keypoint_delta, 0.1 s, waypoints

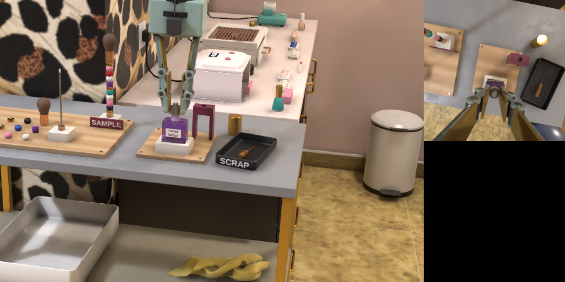R -62 496 1551, 0 100 0, 99 0 -12, 25. Camera 1424, 2 35 93, 100 -4 0

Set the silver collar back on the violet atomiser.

R500504500524500492476500508
